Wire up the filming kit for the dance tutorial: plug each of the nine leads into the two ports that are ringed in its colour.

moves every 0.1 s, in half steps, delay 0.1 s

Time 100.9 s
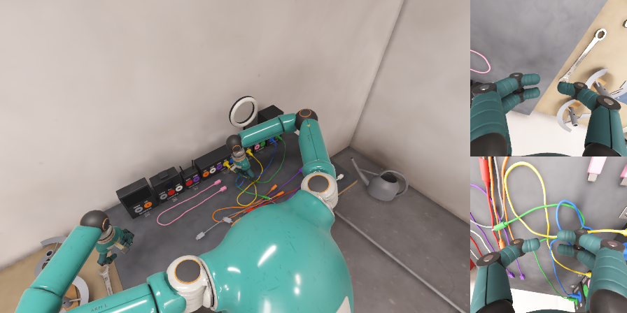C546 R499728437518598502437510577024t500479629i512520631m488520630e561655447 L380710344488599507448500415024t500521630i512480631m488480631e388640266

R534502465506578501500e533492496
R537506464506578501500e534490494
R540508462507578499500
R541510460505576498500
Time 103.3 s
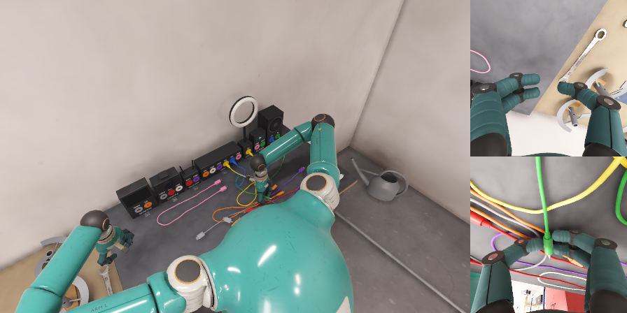C546 R520744418516598493543500590011t500485630i512512631m488513631e576660444 L380710344488599507448500415024t500521630i512480631m488480631e388640266

R500502500t500503498i500496498m500497499
Rt500511493i500491494m500491495
Rt500519488i500486490m500486491
Rt500520487i500485490m500485490
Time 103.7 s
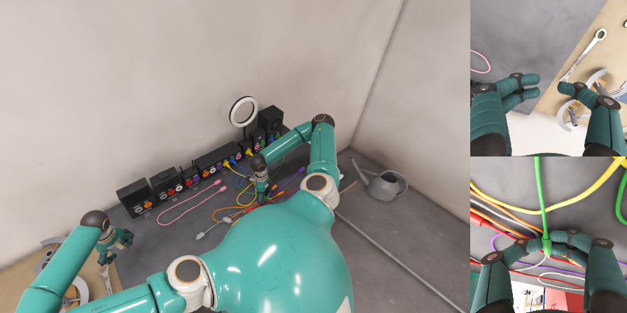C546 R520745418516599493543500590007t500485629i512509630m488510630e577660444 L380710344488599507448500415024t500521630i512480631m488480631e388640266

Rm500485491
hold
R500496500i500484491
R500478500
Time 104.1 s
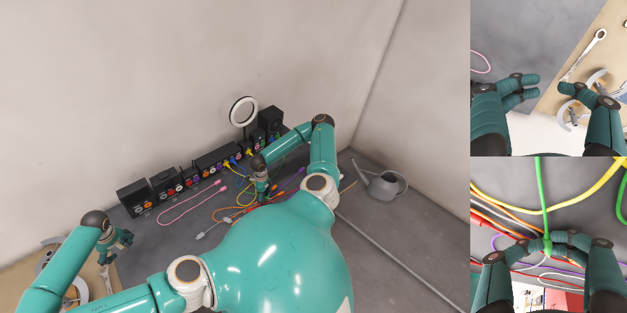C546 R520745418516598493543500590006t500487628i512510630m488510630e576660444 L380710344488599507447500415024t500521630i512480631m488480631e388640266

R499460502
R500456500
R500462500
R500478500
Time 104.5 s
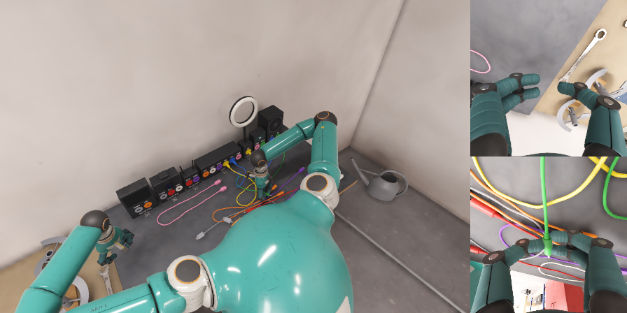C546 R520737418516599493543500590006t500487628i512510630m488510630e578656444 L380710344488599507448500415024t500521630i512480631m488480631e388640266

R500492500498500499500
R500496500
hold
hold
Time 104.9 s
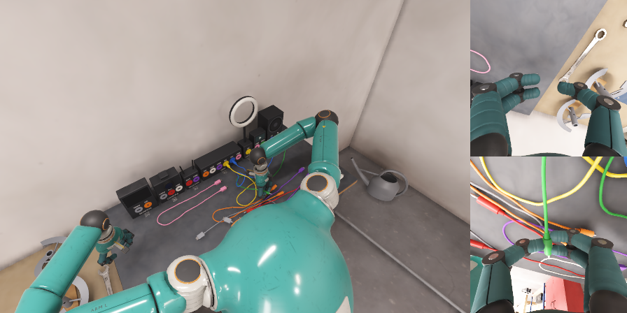C546 R520735418516598492543500590006t500487628i512510630m488510630e579655443 L380710344488599507448500415024t500521630i512480631m488480631e388640266

hold
R505490518500486500500
R511480538500470500500
R514476555501452503500
R516476565501436503500
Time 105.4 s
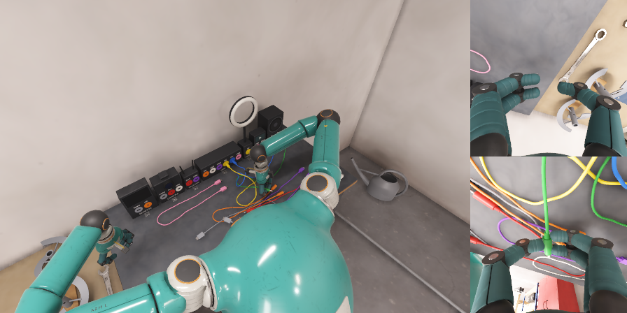C546 R521732422517598494533500594006t500487628i512510630m488510630e581653443 L380710344488599507447500415024t500521630i512480631m488480631e388640266

R517480568502426501500
R517486563500424500500e526482488
R516492560500424500500
R516494556502424501500
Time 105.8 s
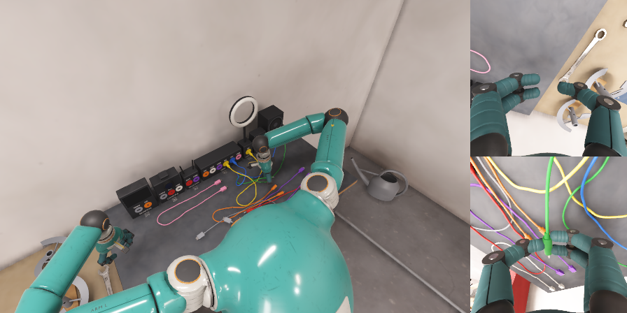C546 R524728436516599503482500598006t500487628i512510630m488510630e587650440 L380710344488599507447500415024t500521630i512480631m488480631e388640266

R516498554500424500500
R516500554499424502500
R516500554499424502500
R516500554500424500500
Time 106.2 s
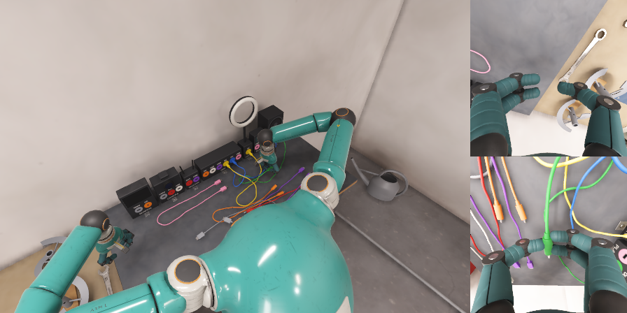C546 R527727448511599510432500573006t500487628i512510630m488510630e592649437 L380710344488599507448500415024t500521630i512480631m488480631e388640266

R515500553500424500500
R516500556500424500500
R516502559500424500500
R517504561500424500500
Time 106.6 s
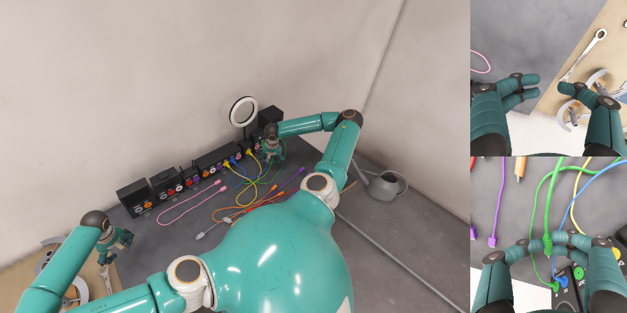C546 R531727460504599514403500526006t500487628i512510630m488510630e598649434 L380710344488599507447500415024t500521630i512480631m488480631e388640266

R520508565498424499500e507500494
R518512566500426500500e497500501
R511516565500434500500
R507518561501448498500
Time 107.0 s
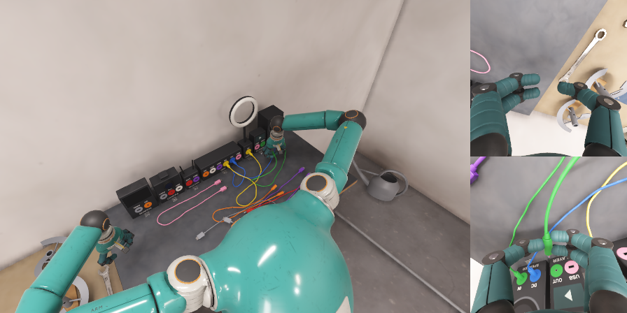C546 R534729474496599513405500470006t500487628i512510630m488510630e599649433 L380710344488599507447500415024t500521630i512480631m488480631e388641266

R498518546501468498500
R493514528500486500500
R493508514500494500500
hold
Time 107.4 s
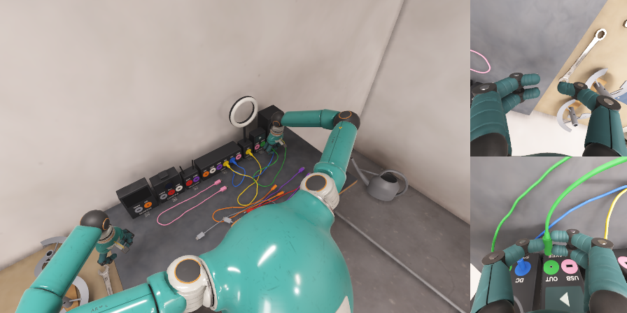C546 R534733485493599511415500447006t500487628i512510630m488510630e595652436 L380710344488599507448500415024t500521630i512480631m488480631e388641266

R499500502
hold
hold
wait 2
R491500514
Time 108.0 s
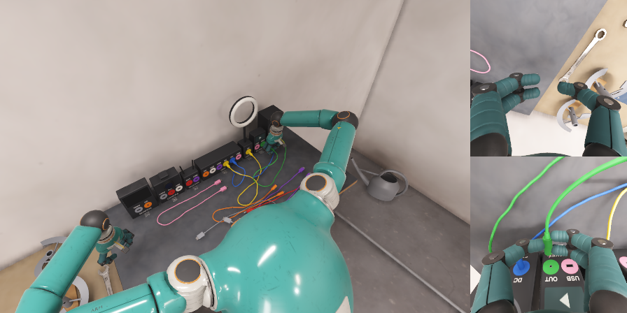C546 R533733485493599511416500446006t500487628i512510630m488510630e594652436 L380710344488599507448500415024t500521630i512480631m488480631e388641266

R482502525
R478506527501500498500
R482508525
R486512520
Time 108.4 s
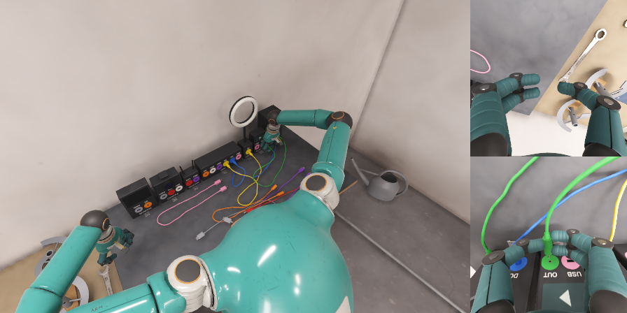C546 R530734490493599511416500446006t500487628i512510630m488510630e590654439 L380710344488599507448500415024t500521630i512480631m488480631e388641266

R491514514
R495510511
R495504511
R494502508
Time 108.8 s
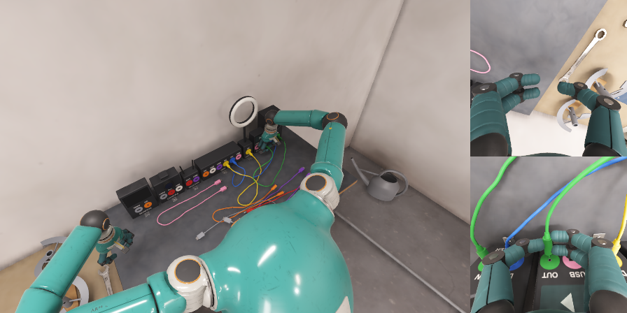C546 R528736493493599511416500446006t500487628i512510630m488510630e587656441 L380710344488599507447500415024t500521630i512480631m488480631e388641266

R494502508
R494500508
R493500510
R493498510
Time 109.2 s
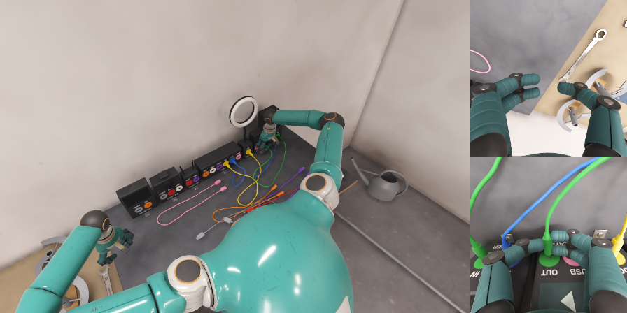C546 R527736495493599511416500446006t500487628i512510630m488510630e585657442 L380710344488599507447500415024t500521630i512480631m488480631e388641266

R495498511502498501500
R495498511
hold
hold
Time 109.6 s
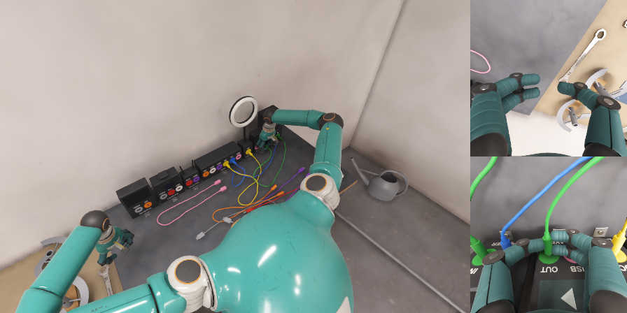C546 R526736496493599511416500445006t500487628i512510630m488510630e584657442 L380710344488599507447500415024t500521630i512480631m488480631e388641266

hold
R494498508t500520486i500482489m500483489
R491498514m500482489
R490498517i500482488
R486498520t500520486
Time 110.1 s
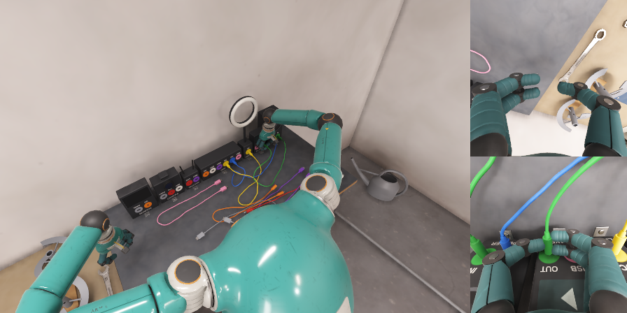C546 R526736496493599511416501445006t500487628i512510630m488510630e583658442 L380710344488599507447500415024t500521630i512480631m488480631e388641266

hold
hold
R496498509
R498498504
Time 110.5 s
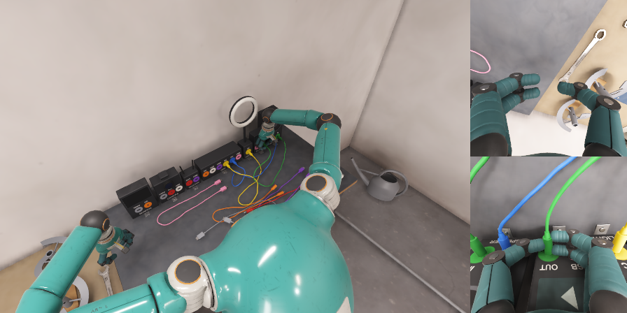C546 R525737497493599511416501445006t500487628i512510630m488510630e582658443 L380710344488599507447500415024t500521630i512480631m488480631e388641266

R499498502
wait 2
Rt500516489i500486491m500486492
R499498502t500506497i500495498m500495498
R500498500t500499500i500501500m500501500
Rt500498500i500502500m500502500
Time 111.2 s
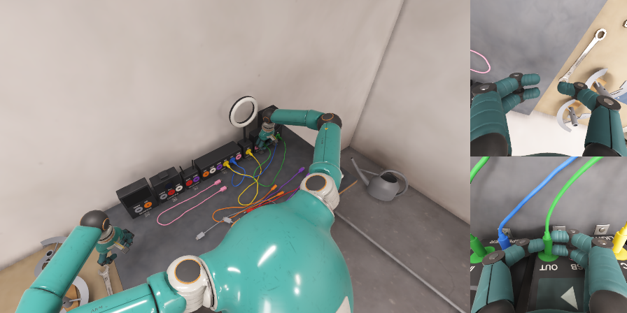C546 R525737497493599512417500445006t500487628i512510631m488510630e582658443 L380710344488599507448500415024t500521630i512480631m488480631e388641266

Rt500497499i500503499m500503499
Rt500496499i500503499m500504499
Rt500495500i500506499m500506500
R502496496t500497501i500505500m500506500
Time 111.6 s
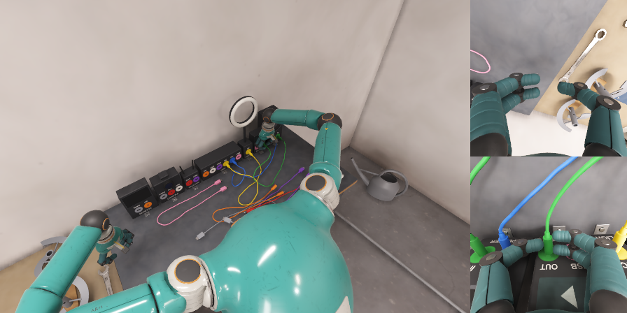C546 R525736497493599512416500445013t500483628i512513631m488514630e583658442 L380710344488599507448500415024t500521630i512480631m488480631e388641266

R515478478t500499501m500506500
R525456461m500502500e541464479
R519440469m500499500
R509438486499500502500
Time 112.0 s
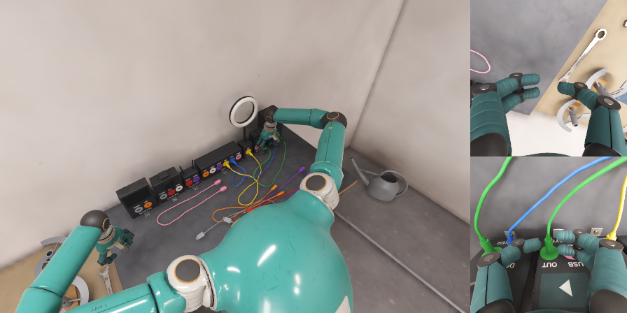C546 R528732493493599512416501445021t500481629i512518630m488520630e588654440 L380710344488599507447500415024t500521630i512480631m488480631e388641266

R507452490
R509466486
R505482489
hold
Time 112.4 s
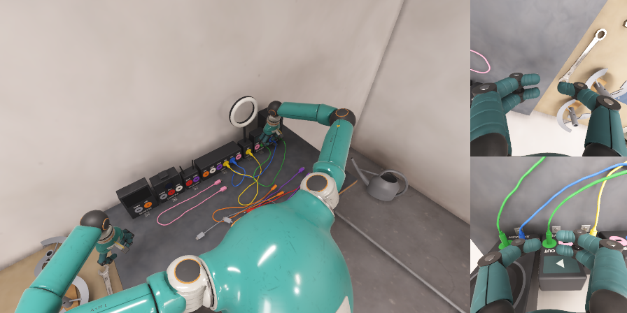C546 R530721490492599512417500445020t500481629i512518631m488518630e592649437 L380710344488599507448500415024t500521630i512480631m488480631e388640266

hold
hold
Rt500498503i500502503m500502503
Rt500487511i500513511m500514511
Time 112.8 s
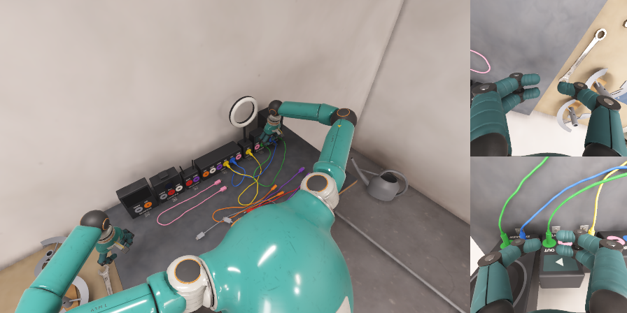C546 R530720489492599512417500445020t500481629i512518631m488518630e592649437 L380710344488599507448500415024t500521630i512480631m488480631e388640266

Rt500468518i500534518m500534518
Rt500454514i500543514m500544514
Rt500461506i500539505m500539506
Rt500473499i500523499
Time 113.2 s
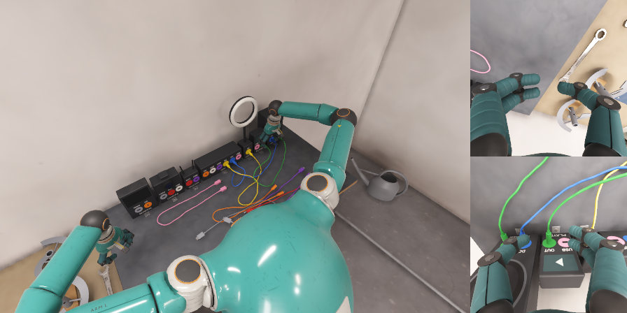C546 R530720489492599512417500445077t500453647i512547648m488547648e592649437 L380710344488599507448500415024t500521630i512480631m488480631e388640266

Rt500487498i500514498m500514498
hold
Rt500498499
R495500496500502500500t500511500i500491500m500491500
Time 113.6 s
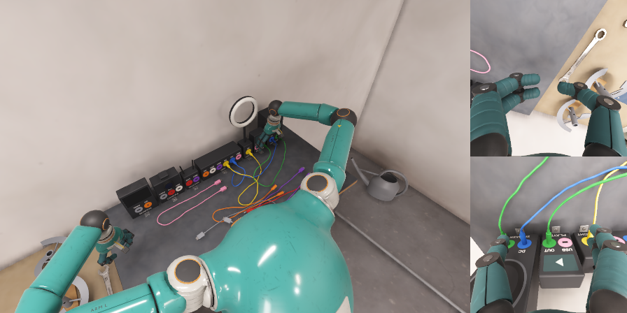C546 R530720489492599512417500445126t500426646i512573647m488573647e592649437 L380710344488599507448500415024t500521630i512480631m488480631e388640266

R488500488500506500500t500512500i500488500m500488500
R482500483500508500500t500512500i500489500m500489500
R480500482500510500500t500508499i500490499m500490499
R474502476500514500500t500506499i500490499m500489499
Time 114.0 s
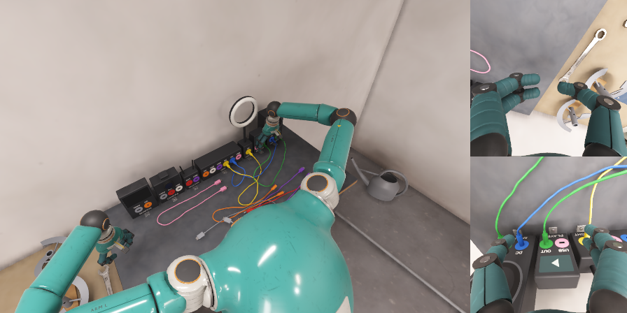C546 R528720487493599512415500448108t500437646i512562647m488563647e592649437 L380710344488599507448500415024t500521630i512480631m488480631e388640266

R464502469499520502500t500505500i500489500m500489500
R456502462499526502500t500505500i500488500m500488500
R455502459500528500500t500507500i500488500m500487500e475492510
R458502458499530502500t500508500i500488500m500488500
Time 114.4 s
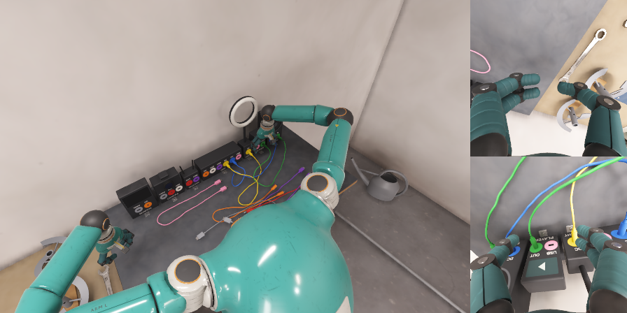C546 R521721481494599513408500461089t500444646i512550647m488550647e589649439 L380710344488599507448500415024t500521630i512480631m488480631e388640266

R460502454499534502500t500508500i500488500m500488500
R460504453499538502500t500508500i500488500m500488500
R460504450499538502500t500509500i500488500m500488500
R459502452499538502500t500509500i500488500m500488500
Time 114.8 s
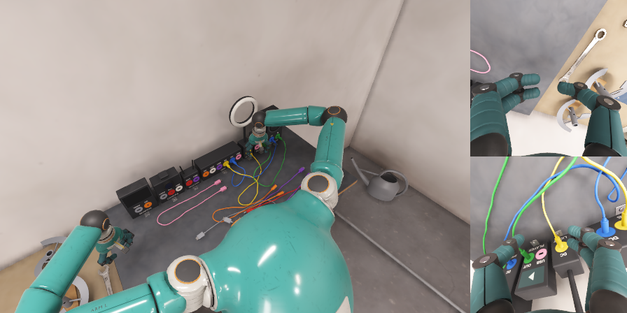C546 R512721471497599514401499485066t500453646i512536647m488536647e584649441 L380710344488599507447500415024t500521630i512480631m488480631e388640266

R460502454499538502500t500510500i500488500m500489500
R461502455499540502500t500512500i500495500m500495500
R461502455499540502500t500512500i500495500m500495500
R461502457499540502500t500512500e460498510
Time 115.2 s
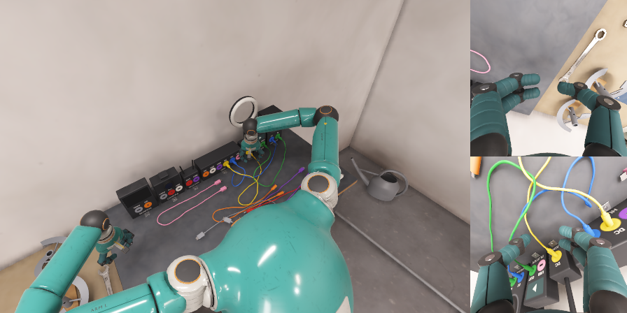C546 R504722461500599514401498514042t500465646i512523647m488523647e576649443 L380710344488599507448500415024t500521630i512480631m488480631e388640266

R458502458499540502500t500504499i500495499m500495499e454496509
R455504459499538502500t500515495i500487496m500487496
R455504459499538502500t500503499i500498499m500498499
R456504462499538502500t500513497i500492498m500492498
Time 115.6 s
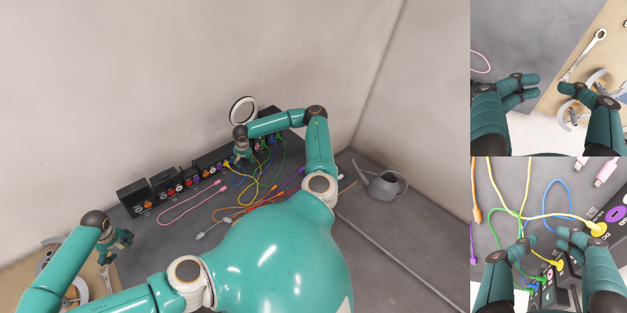C546 R495722451503599513410497543025t500476645i512518646m488518646e566649445 L380710344488599507448500415024t500521630i512480631m488480631e388640266

R453504464501536503500t500497502i500507502m500507502
R452508466501534503500t500497502
R452508466499532502500
R457508469500528500500e444504498
